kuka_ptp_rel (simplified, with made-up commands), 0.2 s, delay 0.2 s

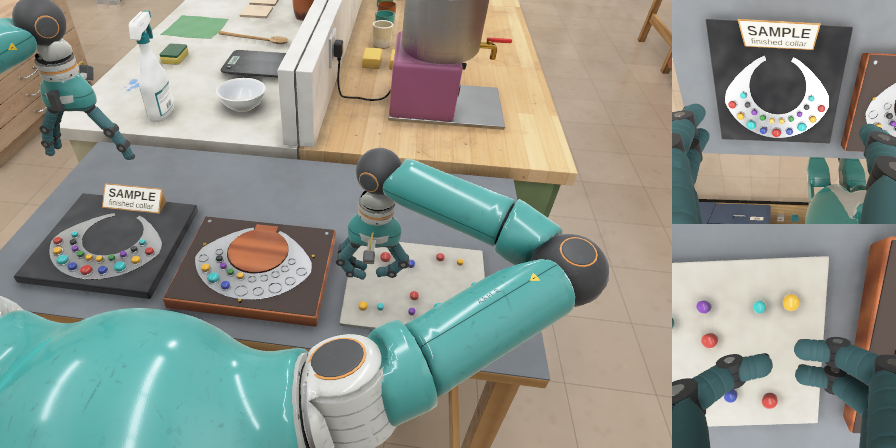R joints 103 84 -61 124 102 -92 -25, 424 -236 62, 0 0 -100, -2 100 0, 16, tips 0 -18 130, 12 16 131, -12 16 131. L joints 141 84 -88 92 -66 105 -50, 499 304 231, 0 0 -100, 0 -100 0, 126, tips 0 75 145, 12 -74 147, -12 -74 147. Torso joints 372. Base. Camera -206 -265 757, 73 11 -67, 15 -99 0

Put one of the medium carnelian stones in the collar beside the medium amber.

R: PTP_REL {A1 -3.37, A2 3.49, A3 -0.51, A4 -1.29, A5 -0.70, A6 2.90, A7 -5.70}
R: GRIP(16.6)
